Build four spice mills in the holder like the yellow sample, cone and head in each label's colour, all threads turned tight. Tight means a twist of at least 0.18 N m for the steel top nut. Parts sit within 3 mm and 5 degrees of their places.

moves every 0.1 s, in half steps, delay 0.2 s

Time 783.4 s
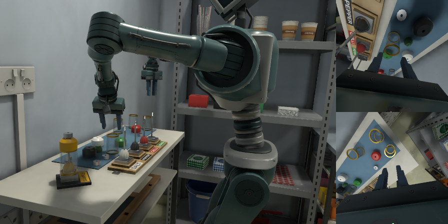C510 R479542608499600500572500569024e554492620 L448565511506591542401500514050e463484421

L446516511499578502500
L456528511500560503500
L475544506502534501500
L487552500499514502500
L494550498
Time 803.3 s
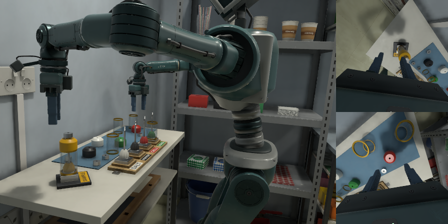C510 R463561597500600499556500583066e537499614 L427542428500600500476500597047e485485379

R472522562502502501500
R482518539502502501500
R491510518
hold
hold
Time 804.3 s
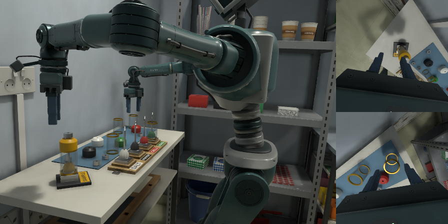C510 R455568617499600500559500581066e530503609 L427542428500600500476500597047e485485379

R500538500
R500532500
R500522500
R500512500
R500506500
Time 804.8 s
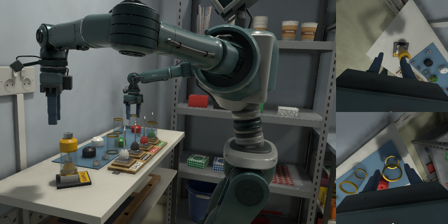C510 R454577617500600500559500581066e528507608 L427542428500600500476500597047e485485379

hold
hold
R500498500500500500478
hold
hold
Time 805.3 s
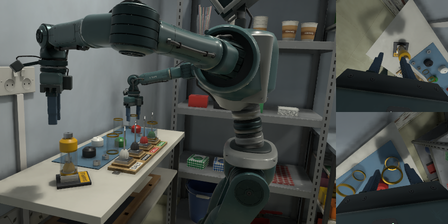C510 R454579617499600500559500581066e528508607 L427542428500600500476500597047e485485379

hold
hold
hold
R500500500500500500493
R500500500500500500504
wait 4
R501478493e503482505
R504454482
R509438459
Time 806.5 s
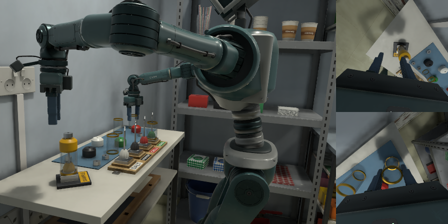C510 R454578617499600500559500581049e528508607 L427542428500600500476500597047e485485379

R514434434
R515436420
R517442414
R518448410
R519454405
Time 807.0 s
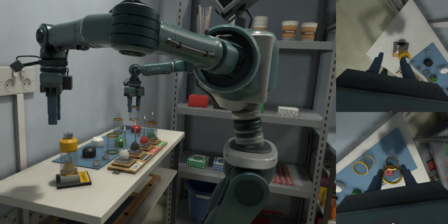C510 R457563604499600500559500581049e532499611 L427542428500600500476500597047e485485379

R517458404
R517462404
R518464402e478478485
R520466401
R520468401
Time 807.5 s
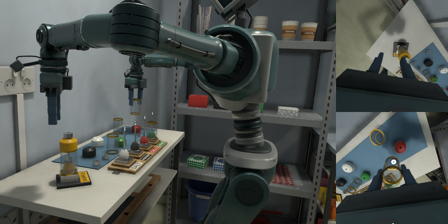C510 R462550578499600501559500581049e531495610 L427542428500600500476500597047e485485379

R520470401
R520472401
R520474401
R518478402
R519484405
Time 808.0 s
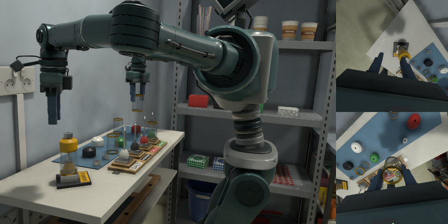C510 R468542550499600500559500581049e522490603 L427542428500600500476500597047e485486379

R514492427
R510500452
R506502477
R501502493
hold
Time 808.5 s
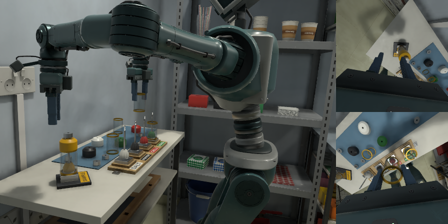C510 R472538528499600500559500581049e511488593 L427542428500600500476500597047e485486379

hold
hold
R512506491
R524514483
R526524483
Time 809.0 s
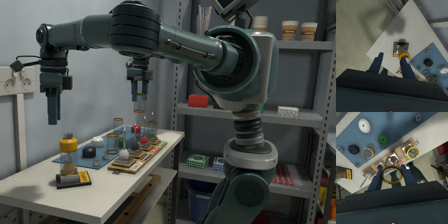C510 R473539527499600500559500581049e511488592 L427542428500600500476500597047e485486379

R522534485
R514550488e495520496
R508562493e497522498
R504572498 Le499498502
R503574500
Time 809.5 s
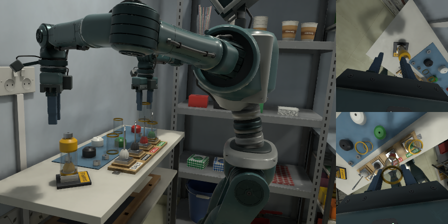C510 R478549523499600500559500581049e510491592 L427542428500600500476500597047e485485379

R500566500
R502558501
R500544500
R500530500
R500518500
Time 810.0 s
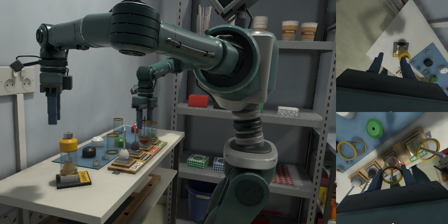C510 R479567523499600500559500581049e510500591 L427542428500600500476500597047e485485379

R500514500
R500512500
R500508500
hold
R500502500
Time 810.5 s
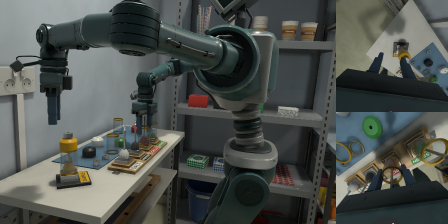C510 R478572523499600500559500581049e510503590 L427542428500600500476500597047e485485379

hold
hold
R500502500501500498514
hold
hold
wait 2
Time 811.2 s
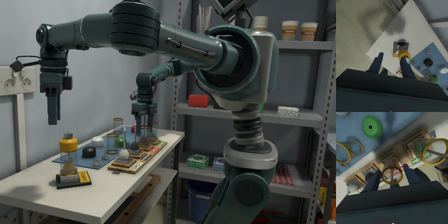C510 R478572523500600500559500581063e509504590 L427542428500600500476500597047e485485379

hold
R483490509
R463480522
R441478540500496500500
R427482557500494500500
R423486569500494500500
R426488574500494500503
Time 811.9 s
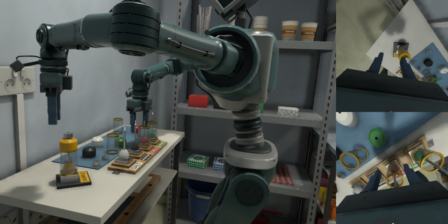C510 R471569527500600500558500582063e510502591 L427542428500600500476500597047e485485379

R432490579499492502500
R437494583499492502500
R445496589500492500500
R453496592502492501500
R459498595502492501500
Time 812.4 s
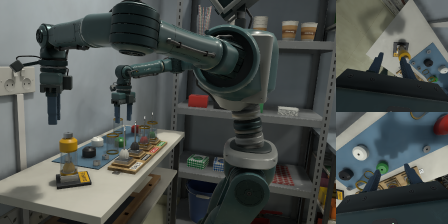C510 R451565548500600500552500585066e511500593 L427542428500600500476500597047e485485379

R464500597500492500500
R473504599500494500500
R483506596502494501500
R492510575
R497510549
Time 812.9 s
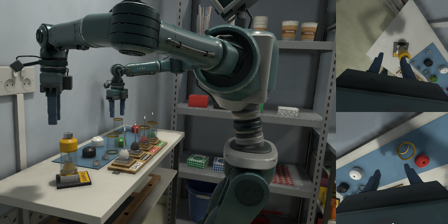C510 R440565575500600499546500589066e513501595 L427542428500600500476500597047e485485379

R499508524
hold
hold
R498500499500498500500
hold
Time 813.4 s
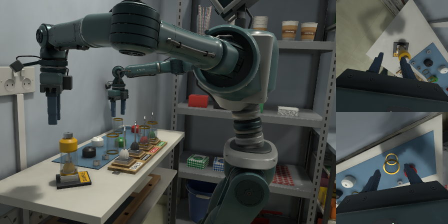C510 R439567587500600500545500590066e514502596 L427542428500600500476500597047e485485379

hold
R501508498
R501518498
R500530500
R499536502
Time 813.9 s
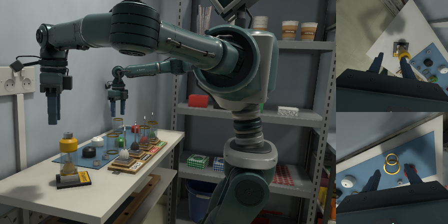C510 R439568587500600500544500590066e514502596 L427542428500600500476500597047e485485379

R500536500
R500530500
R500520500
R500512500
R500506500
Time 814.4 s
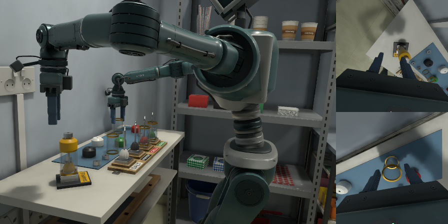C510 R439576587500600500544500590066e513507594 L427542428500600500476500597047e485485379

hold
hold
R500500500500500500478
hold
hold
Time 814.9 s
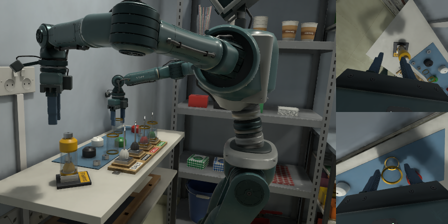C510 R439578587500600500544500590065e513507594 L427542428500600500476500597047e485485379

hold
hold
hold
R500500500500500500493
R500500500500500500504
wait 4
R504484485
R510470467
R516458447
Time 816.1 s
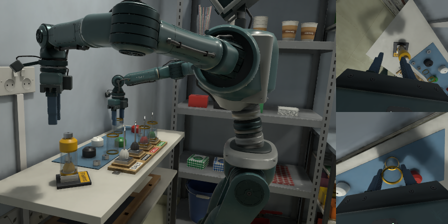C510 R439578587500600500544500590049e513507594 L427542428500600500476500597047e485485379

R523452429
R526452419
R526454416
R526456416
R527456414e487470490
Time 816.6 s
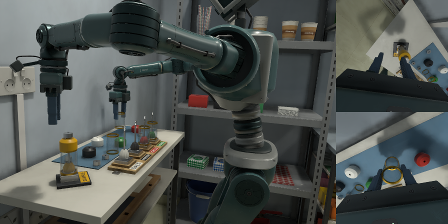C510 R445566569500600500544500590049e515502597 L427542428500600500476500597047e485485379

R527458414e487472484 Le499498502
R527458414
R525458413
R527462411
R527460411
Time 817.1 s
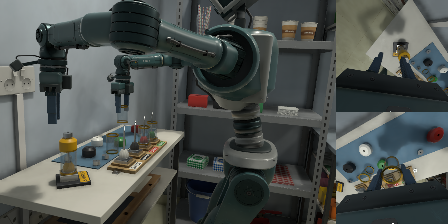C510 R452554545500600500544500590049e511495594 L427542428500600500476500597047e485485379

R527462414
R527462414
R528464413
R527466411
R524470417
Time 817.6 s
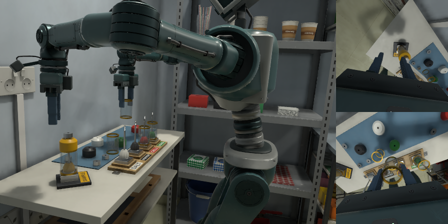C510 R460543521500600500544500590049e505490584 L427542428500600500476500597047e485485379

R520484436
R512494459
R506498479
hold
hold
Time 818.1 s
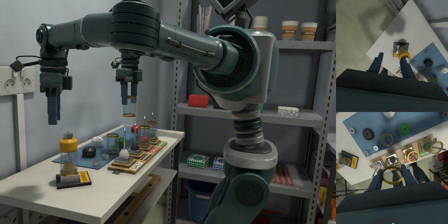C510 R465538503500600500544500590049e499486571 L427542428500600500476500597047e485485379

hold
hold
R512506494
R524512489
R527524488
R523536490
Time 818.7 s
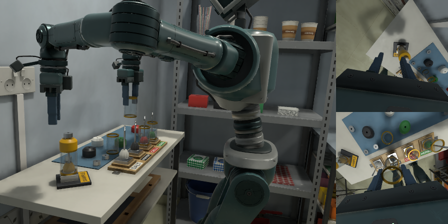C510 R467539502500600500544500590049e499486571 L427542428500600500476500597047e485485379

R516550492
R511562496
R506570499
R501572498
R501568498
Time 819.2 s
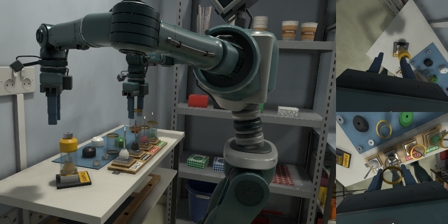C510 R472553500500600500544500590049e499492571 L427542428500600500476500597047e485485379

R500560500
R500544500
R500528500
R502518501
R500514500
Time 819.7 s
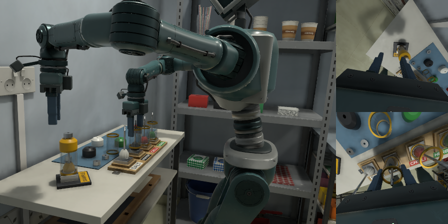C510 R472568500500600500544500590049e498501570 L427542428500600500476500597047e485485379

R500512500
R500508500
R500504500
hold
hold
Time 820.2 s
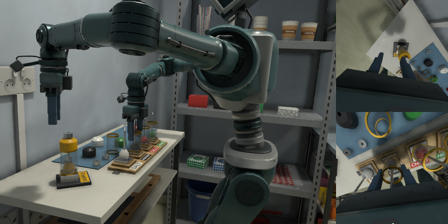C510 R472572500500600500544500590049e499503570 L427542428500600500476500597047e485485379

R500502500500500500514
hold
hold
hold
hold
hold
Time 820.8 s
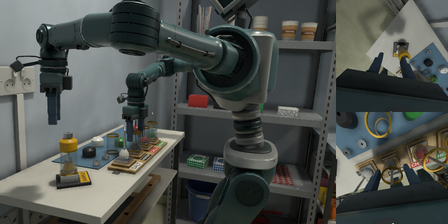C510 R472572500500600500544500590063e498503570 L427542428500600500476500597047e485485379

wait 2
R488486506
R473472512
R451470523
R430476534500500500503
R419486538
R422496535
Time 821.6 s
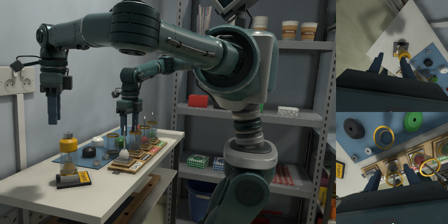C510 R464567504500600500544500590063e499501570 L427542428500600500476500597047e485485379

R445508525
R466514514
R484512508
hold
hold
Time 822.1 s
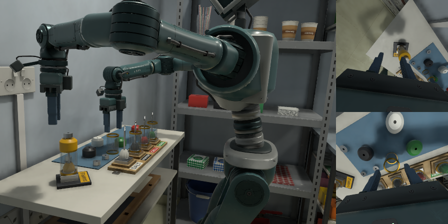C510 R448567511500600500544500590066e498501568 L427542428500600500476500597047e485485379

hold
R500508500
R500518500
R500530500
R501536498
R501536498
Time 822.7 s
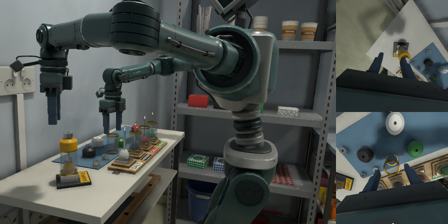C510 R448569511500600500544500590066e498503567 L427542428500600500476500597047e485485379

R500530500
R500522500
R500512500
R500506500
R500502500
